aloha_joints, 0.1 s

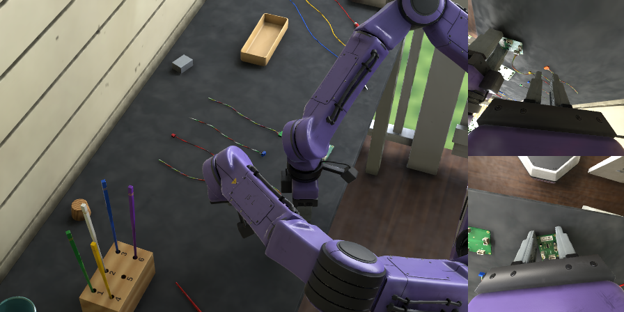R joints 126 4 54 97 -30 -69 67, 427 33 15, -5 2 -100, -35 94 4, 39. L joints 129 38 47 98 -25 -56 -17, 545 102 93, 11 -49 -87, 91 40 -11, 20. Torso joints 632. Camera 191 1020 1228, 25 -65 -72, -93 -37 0
[2.254, 0.662, 0.821, 1.711, -0.432, -0.979, -0.298, 0.21, 2.191, 0.068, 0.936, 1.697, -0.528, -1.200, 1.172, 0.41, 0.632]

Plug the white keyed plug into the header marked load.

[2.253, 0.662, 0.820, 1.712, -0.434, -0.976, -0.299, 0.21, 2.211, 0.019, 0.924, 1.695, -0.546, -1.209, 1.208, 0.31, 0.633]
